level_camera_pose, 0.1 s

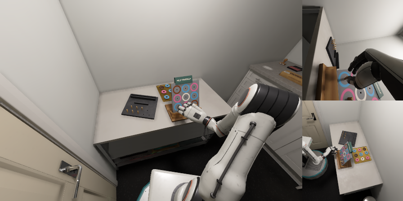R 244 669 573, -23 51 83, -84 -53 9, 16, tips 22 48 177, 34 86 178, 9 85 178, -14 57 94, -31 56 84. Base. Head 8 45. Camera 799, 0 70 71, 100 0 0
R561667393477551583416447509016t500500500i500500500m500500500r500500500l500500500 B500500500 E500500

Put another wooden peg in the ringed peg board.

R554665392469560574416447509016l501499501
